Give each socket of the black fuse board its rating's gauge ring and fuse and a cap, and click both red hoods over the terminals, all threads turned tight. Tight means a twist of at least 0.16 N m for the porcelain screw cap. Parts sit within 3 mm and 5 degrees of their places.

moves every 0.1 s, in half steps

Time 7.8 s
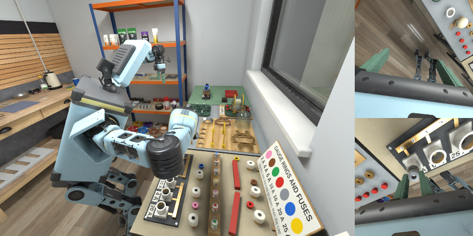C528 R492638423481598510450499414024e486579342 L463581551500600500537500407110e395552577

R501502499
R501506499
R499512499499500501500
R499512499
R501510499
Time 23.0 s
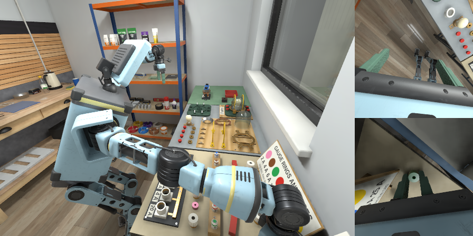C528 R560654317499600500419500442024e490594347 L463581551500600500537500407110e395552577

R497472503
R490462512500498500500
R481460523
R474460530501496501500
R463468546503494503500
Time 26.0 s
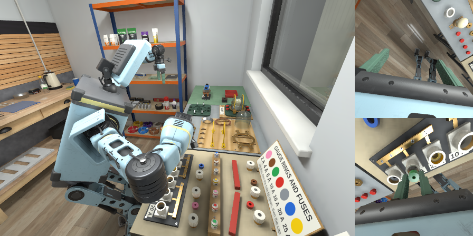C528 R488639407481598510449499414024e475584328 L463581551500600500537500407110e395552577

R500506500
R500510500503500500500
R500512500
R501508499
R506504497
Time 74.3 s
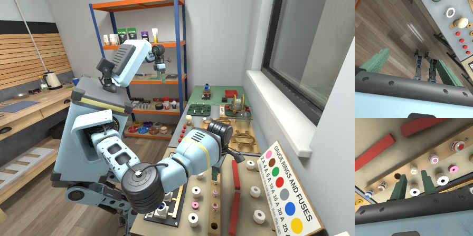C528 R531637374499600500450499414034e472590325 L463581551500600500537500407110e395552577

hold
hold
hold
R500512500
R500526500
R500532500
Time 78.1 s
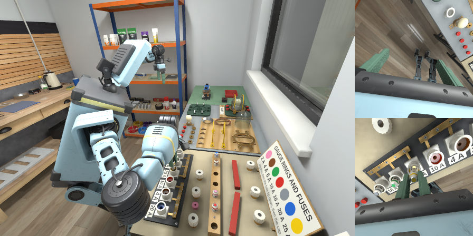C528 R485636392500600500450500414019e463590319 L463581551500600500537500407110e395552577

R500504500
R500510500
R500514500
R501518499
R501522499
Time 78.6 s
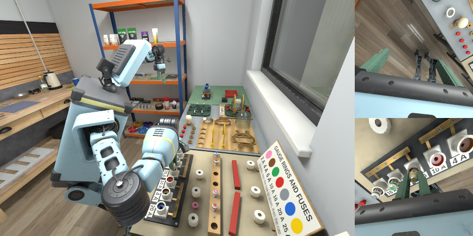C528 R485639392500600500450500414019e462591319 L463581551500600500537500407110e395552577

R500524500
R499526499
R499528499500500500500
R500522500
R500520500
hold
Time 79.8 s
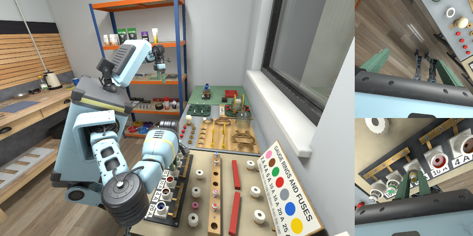C528 R485642392500600500450500414019e462591318 L463581551500600500537500407110e395552577

R500500500
hold
hold
hold
R500484500
R501468499500500500504
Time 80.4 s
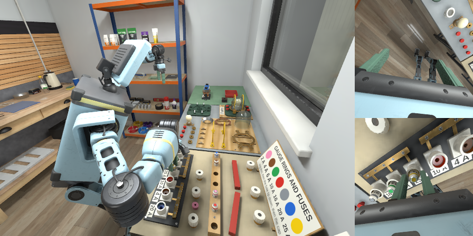C528 R485641392500600500450500414030e462591318 L463581551500600500537500407110e395552577

R507456490
R518452478
R538462453
R559478431
R569494419
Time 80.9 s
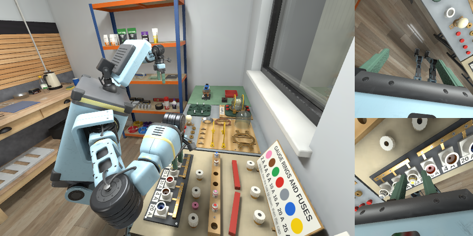C528 R493631383500600501450501414034e457589316 L463581551500600500537500407110e395552577

R569500416
R569502416497500500500
R569502416
R570502417
R570504417
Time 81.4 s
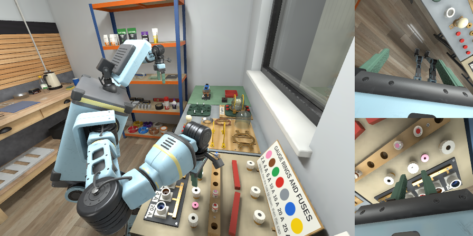C528 R510631363499600500450500414034e452589313 L463581551500600500537500407110e395552577

R567514423
R559524431
R540530454
R520530478497500500500
R507520496
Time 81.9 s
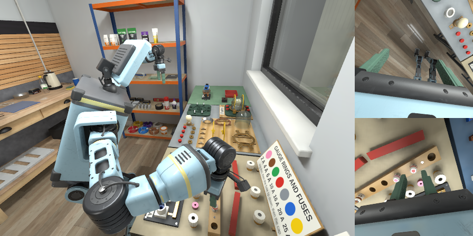C528 R524637346499600500450499414034e454590314 L463581551500600500537500407110e395552577

R501508501
hold
R500500500
R500502500
R500514500
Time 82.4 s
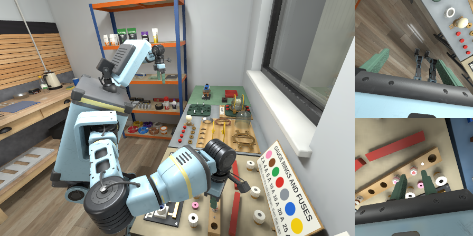C528 R525638346500600499450499414034e455590314 L463581551500600500537500407110e395552577

R499528501501500501500
R499532501
R501530501
R500526500
R500518500
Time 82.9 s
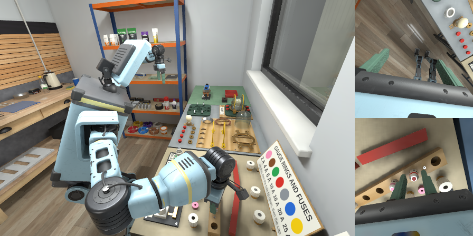C528 R524646346499600500450499414034e454591314 L463581551500600500537500407110e395552577

R500510500
hold
hold
R500498500500500500466
hold
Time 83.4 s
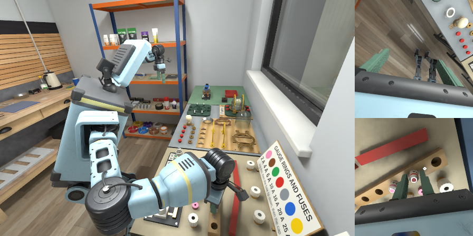C528 R525647346499600500450499414021e454591314 L463581551500600500537500407110e395552577

R500500500
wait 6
R499502501
hold
hold
hold
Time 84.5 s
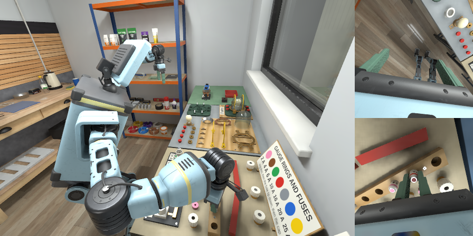C528 R524647346499600500450499414019e454591314 L463581551500600500537500407110e395552577

R499486499
R497470500
R493448504
R484436512
R460444530
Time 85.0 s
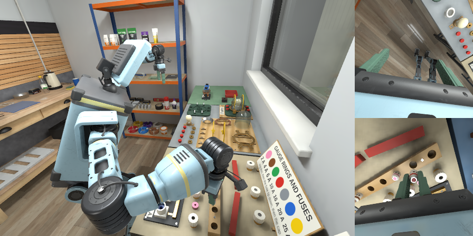C528 R522635348499600500450499414019e454590314 L463581551500600500537500407110e395552577

R435460548
R420474559
R416484563
R413490565
R413490565
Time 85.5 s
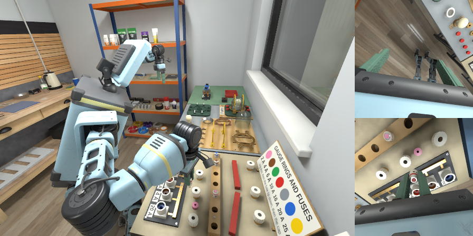C528 R500629364499600499450499414019e446587311 L463581551500600500537500407110e395552577

R415492564e489504494
R416498563
R432516553
R448532541
R472538523
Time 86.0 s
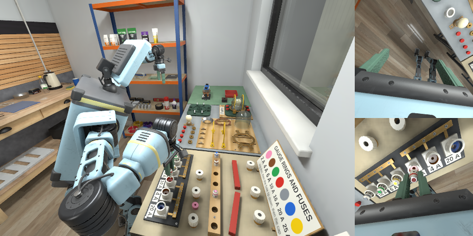C528 R482633377499600499450499414019e445588311 L463581551500600500537500407110e395552577

R490534507
R499520501
hold
hold
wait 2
R501504499
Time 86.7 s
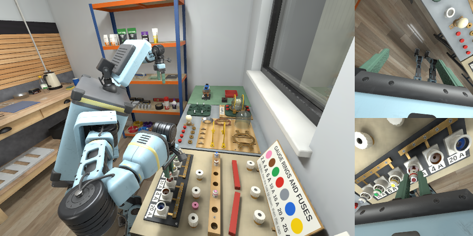C528 R482636377499600500450499414019e444588310 L463581551500600500537500407110e395552577

R500510500
R500514500
R500518500
R500522500
R500524500
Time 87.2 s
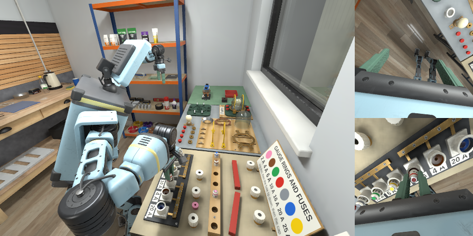C528 R482640377499600500450499414019e444588310 L463581551500600500537500407110e395552577

R499526499
R499526499
R500522500500500500500
hold
hold
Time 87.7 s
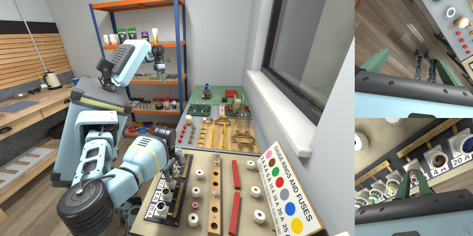C528 R482642377500600499450499414019e444587310 L463581552501600500537500407110e395552577

R500512500
R500502500
R500500500
R500500500500500500511
hold
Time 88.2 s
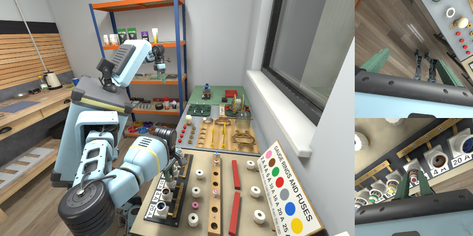C528 R482642377499600500450499414029e444587310 L463581551500600500537500407110e395552577

hold
hold
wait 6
R500484500
R503466500500500500504
R513456505
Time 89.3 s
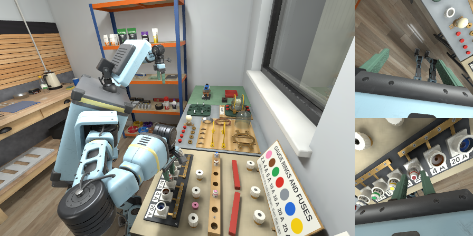C528 R482638377499600500450499414032e444587310 L463581551500600500537500407110e395552577

R528454512
R556464527
R582480538
R596494544
R599502544e586514551
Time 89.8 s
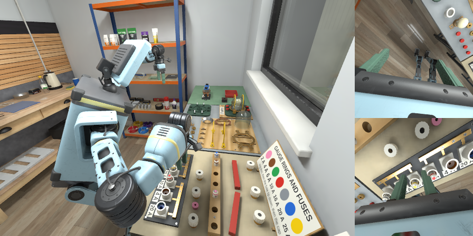C528 R496631384499600500450499414034e462591319 L463581551500600500537500407110e395552577

R598504542
R599500544
R599502544
R599506544
R594516541
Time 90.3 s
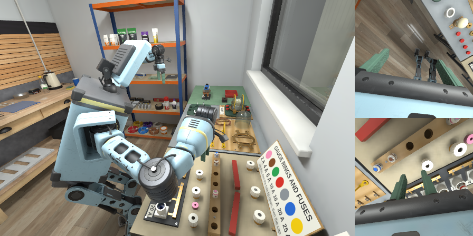C528 R525631397499600499450499414034e482594335 L463581551500600500537500407110e395552576

R584526536
R555532523
R527532511
R510520502
Re499496499
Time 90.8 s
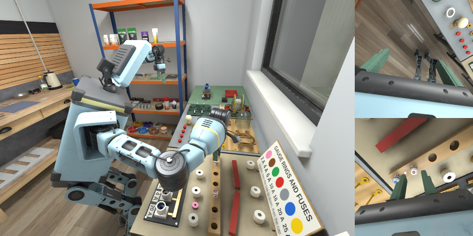C528 R537638402499600499450499414034e489597345 L463581551500600500537500407110e395552576

hold
hold
hold
hold
R499514499
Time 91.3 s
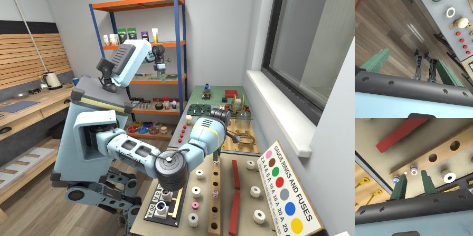C528 R537638403499600499450499414034e489596344 L463581551500600500537500407110e395552577

R499528499
R500532500
R501530499
R500524500
R500518500
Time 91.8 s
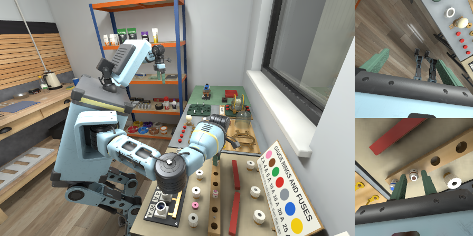C528 R537645402499600499450499414034e488598344 L463581551500600500537500407110e395552577

hold
R500502500
R500500500500500500466
hold
hold
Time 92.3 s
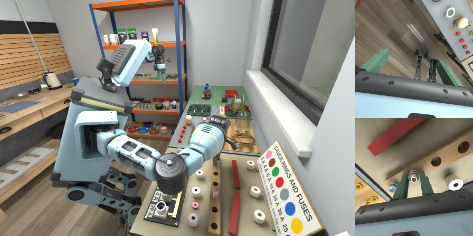C528 R537647402499600499450499414020e488599344 L463581551500600500537500407110e395552577

hold
hold
hold
R500486500
R499470499
R494454497
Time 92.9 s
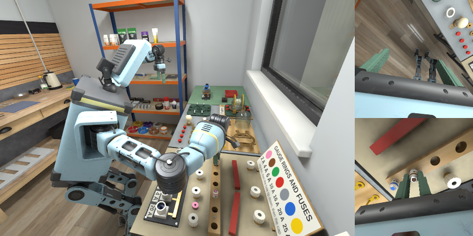C528 R537645402499600499450499414019e488598344 L463581551500600500537500407110e395552577

R486446491
R463450475
R438464457
R422476447
R417486444
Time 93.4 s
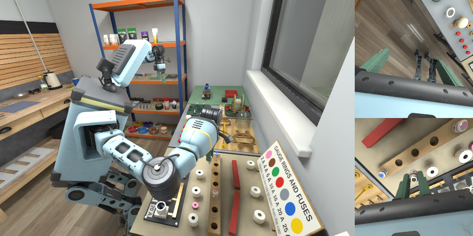C528 R525632394500600499450499414019e480594334 L463581551500600500537500407110e395552577

R414490444
R414492444
R415492442
R415492442
R414490444
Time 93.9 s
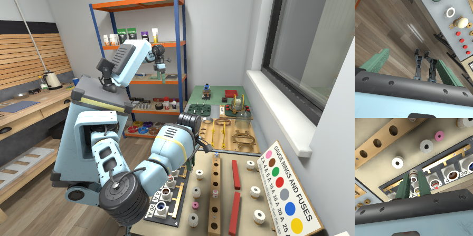C528 R503630379500600499450499414019e459590317 L463581551500600500537500407110e395552577

R414490444e398482453
R415494442e391488460
R418502445e388494468
R433516456
R454530469
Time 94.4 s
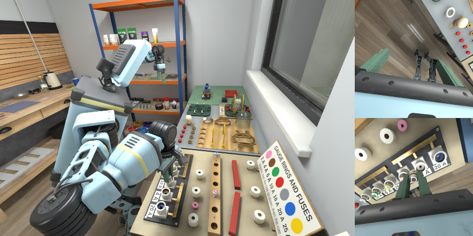C528 R483629365500600500450500414019e431587307 L463581551500600500537500407110e395552577

R476536484
R492532494
R500520500
hold
hold
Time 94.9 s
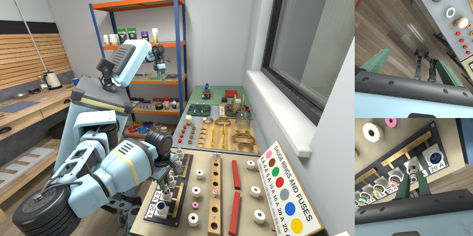C528 R478636362499600499450499414019e425586307 L463581551500600500537500407110e395552577

hold
R501504499
R500510500
R500514500
R500518500501500499500
R499522499
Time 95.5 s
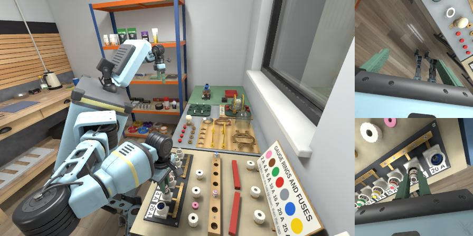C528 R478639362500600500449500414019e425585307 L463581551500600500537500407110e395552577

R499524499
R500528500
R500530500
R499524499
hold
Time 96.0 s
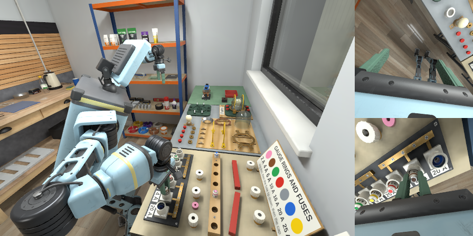C528 R478642362501600500449500414019e424585307 L463581552501600500537500407110e395552577

hold
R500510500
R499502499
R499498499
R499498501499500501511
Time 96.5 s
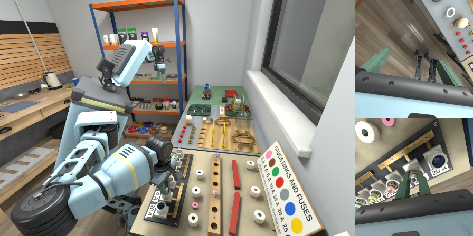C528 R478642362500600500450500414019e424585307 L463581551500600500537500407110e395552577

hold
R500500500
hold
hold
hold
R500486500e499508499
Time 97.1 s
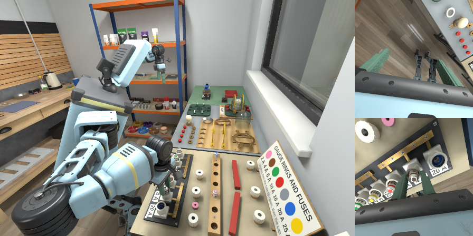C528 R478642362499600500450499414030e425585307 L463581551500600500537500407110e395552577

R501468501500500500504e500510497
R511456509
R522452520
R546464540
R566480556
